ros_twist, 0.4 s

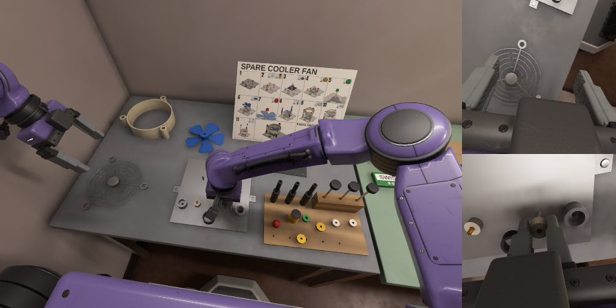R 382 63 54, 0 -1 -100, 1 -100 1, 21. L 381 396 273, 6 -37 -93, -99 -17 1, 94. Base. Head 8 54. Camera 123 10 682, 58 8 -81, 13 -99 0

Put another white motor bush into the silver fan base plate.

right_twist: {linear: {x: 0.000, y: 0.001, z: -0.015}, angular: {x: 0.00, y: 0.00, z: 0.00}}
right_gripper: {position: 0.013}
left_twist: {linear: {x: 0.000, y: 0.000, z: 0.000}, angular: {x: 0.00, y: 0.00, z: 0.00}}
left_gripper: {position: 0.094}
cmd_vel: {linear: {x: 0.000, y: 0.000}, angular: {z: 0.000}}
head: {pan: 0.00, tilt: 0.00}
